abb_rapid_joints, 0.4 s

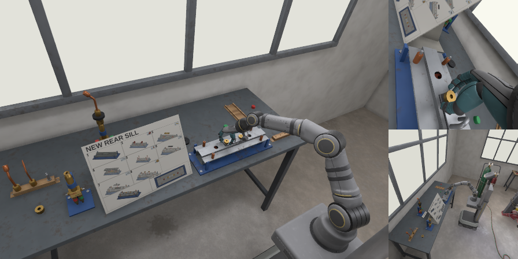R joints 9 39 27 75 -2 34 -25, 621 139 93, 0 0 -100, 84 55 0, 32, tips 13 17 105, 20 61 106, 5 62 106. Torso joints 456. Base. Camera -41 746 960, 63 -39 -67, -48 -88 7
MoveAbsJ [9.4,39.4,26.7,75.1,-1.7,34.5,-25.1], vmax, fine, tool0;
g_MoveTo 31.9;
Set_thumb [13.3,17.0,104.7];
Set_index [20.3,60.9,105.7];
Set_middle [5.2,61.9,105.7];
Set_torso [455.6];
Set_base [0.0,0.0,0.0];

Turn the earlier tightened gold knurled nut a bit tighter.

MoveAbsJ [9.4,39.3,26.7,75.1,-1.7,34.5,-25.1], vmax, fine, tool0;
g_MoveTo 16.1;
Set_thumb [12.3,22.9,104.7];
Set_index [20.3,50.1,105.7];
Set_middle [5.1,52.0,105.7];
Set_base [0.0,-0.1,0.0];
